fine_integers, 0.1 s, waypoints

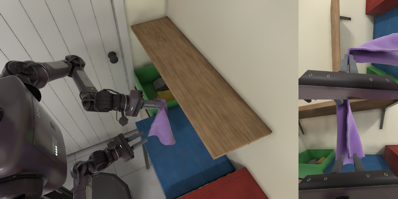R 420 18 1019, 98 17 -8, 17 -99 0, 28. L 506 48 1178, 91 -23 -34, -33 8 -94, 3. Base. Camera 335 -364 1800, 20 58 -79, 93 -38 -5
41971,1809,101885,-22236,-1941,-20424,2787,50624,4753,117813,-13030,16688,-11662,316,0,0,0

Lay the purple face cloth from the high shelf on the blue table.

43882,2099,101754,-22217,-1983,-20403,2787,50616,4710,117828,-13025,16637,-11692,200,5,65,5
